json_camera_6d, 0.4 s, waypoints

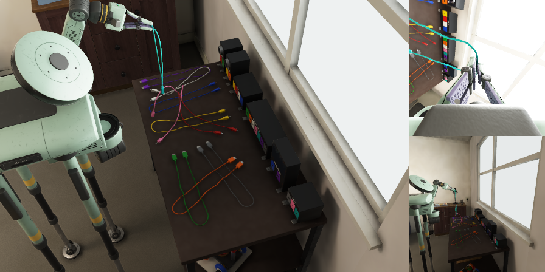R -209 -410 1592, 90 13 41, 32 -83 -46, 2. Base. Camera 1483, -3 -64 -77
{"arm": {"position": [-0.209, -0.410, 1.592], "rotation": [-0.281, -0.543, 0.791, 0.322, -0.830, -0.455], "gripper": 0.002}, "base": [0.000, 0.000, 0.000]}

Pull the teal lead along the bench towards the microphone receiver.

{"arm": {"position": [-0.209, -0.410, 1.592], "rotation": [-0.281, -0.543, 0.792, 0.322, -0.830, -0.455], "gripper": 0.000}, "base": [0.000, 0.000, 0.000]}
